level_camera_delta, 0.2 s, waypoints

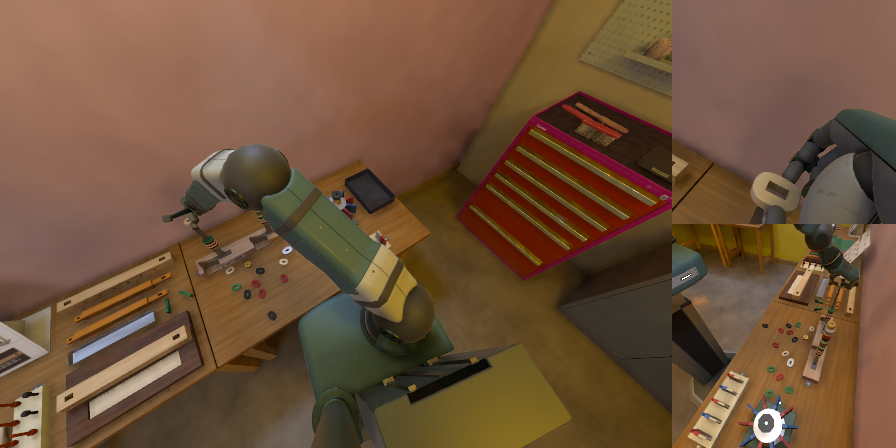R -489 672 436, -31 93 -20, -54 0 84, 13, tips 17 26 106, 18 65 108, 6 44 68. Base. Camera 978, 0 84 54, 100 0 0

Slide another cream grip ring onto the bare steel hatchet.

R500503500500500500499t500501500i501497499m500500501 B500500500
